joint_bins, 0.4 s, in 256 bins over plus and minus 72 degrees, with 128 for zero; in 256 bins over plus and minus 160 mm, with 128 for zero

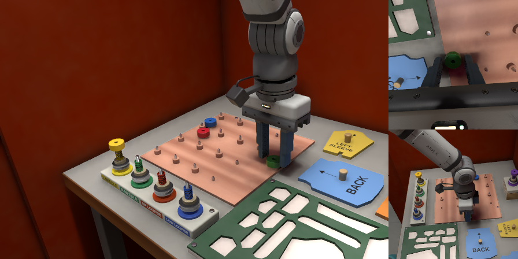R joints 24 48 98 0 34 11, 575 -228 24, 1 0 -100, 57 82 0, 37. Torso joints 526. Base. Camera 7 -243 368, 86 25 -45, 23 -97 -9

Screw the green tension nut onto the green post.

128 129 128 128 127 128 86 128 128 128 128
